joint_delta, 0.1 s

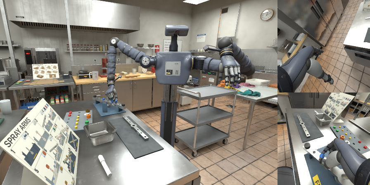R joints 11 124 -88 122 65 32 48, 226 -464 997, 8 42 -90, 98 -20 -1, 7, tips 16 31 124, 16 60 125, 7 45 63, -10 43 56, -22 41 51. L joints 81 49 -53 107 63 -97 47, 563 237 1246, 0 0 -100, -100 0 0, 96, tips 15 12 123, 21 -106 124, 4 -106 125, -13 -107 122, -28 -104 102. Torso joints 807. Base. Camera 1398 -80 1392, -95 -15 -26, -16 99 1

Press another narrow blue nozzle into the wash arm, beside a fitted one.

R504490496495505497492493t502515496i502485495m500500500r500500500l501500500 B500500500
